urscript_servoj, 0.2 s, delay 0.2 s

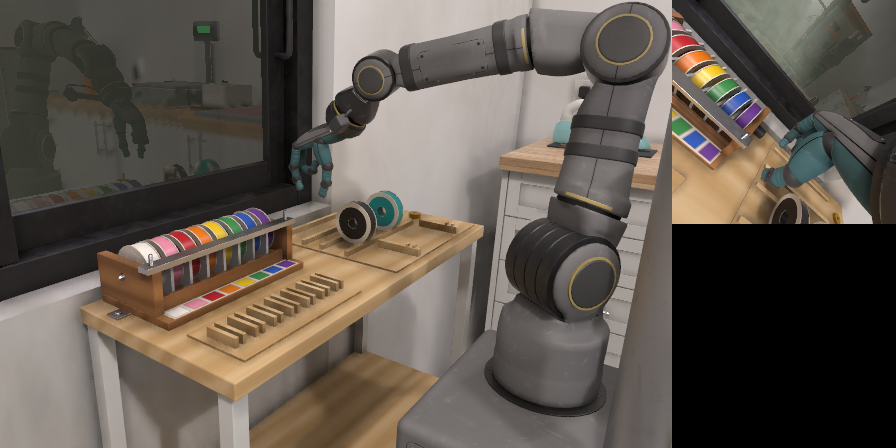R joints -54 -20 -50 117 -26 37 16, 466 -22 111, 6 -1 -100, 100 -1 6, 23, tips 13 13 105, 13 60 105, 5 36 62. Torso joints 424. Base. Camera -76 667 322, 55 -78 -30, -81 -58 2
servoj([-0.9366, -0.3439, -0.8789, 2.0354, -0.4601, 0.6455, 0.2721])
rq_move(182)
set_thumb([0.013, 0.013, 0.105])
set_index([0.013, 0.060, 0.105])
set_middle([0.005, 0.036, 0.062])
set_torso([0.424])
set_base([0.000, 0.000, 0.0000])

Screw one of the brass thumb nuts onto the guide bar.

servoj([-1.0533, -0.4939, -1.2473, 1.9196, -0.4288, 0.7255, -0.0857])
rq_move(184)
set_thumb([0.013, 0.015, 0.104])
set_index([0.013, 0.064, 0.106])
set_middle([0.005, 0.037, 0.062])
set_base([0.000, 0.000, -0.0003])
